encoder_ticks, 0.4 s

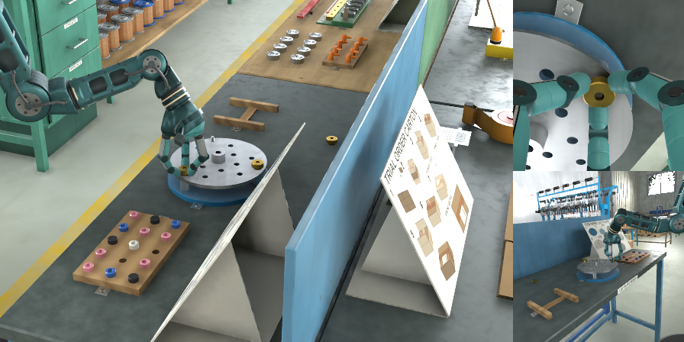R joints -10 10 98 -26 -77 -139, 489 26 66, 0 0 -100, -85 52 0, 19, tips 0 -16 151, 16 9 151, -16 9 152. Torso joints 794. Base. Camera 576 -1488 940, 4 86 -50, 100 -4 1
1931,2162,3165,1751,1167,462,19,0,-16,151,16,9,151,-16,9,152,794,0,0,2048

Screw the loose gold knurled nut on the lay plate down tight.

1892,2253,3034,1585,911,897,37,0,19,124,-26,-15,110,27,-16,108,794,0,0,2048
